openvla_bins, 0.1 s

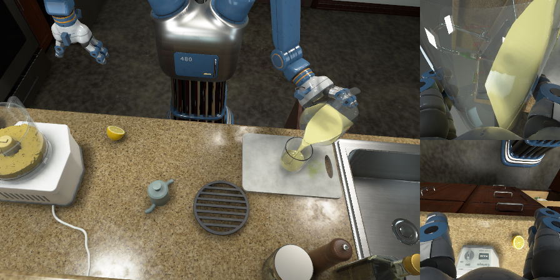R -412 -275 883, -4 54 84, 100 8 0, 115, tips 0 -72 116, 15 70 117, -15 70 117. L 351 -77 803, 55 82 -17, -50 48 72, 102, tips 0 64 116, 15 -61 118, -15 -60 118. Camera 1238, 4 -54 -84

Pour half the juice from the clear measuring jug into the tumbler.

128 128 128 128 128 128 255 128 128 128 128 128 128 128 128 128 128 128 128 129 129 127 193 128 128 128 128 128 128 128 128 128
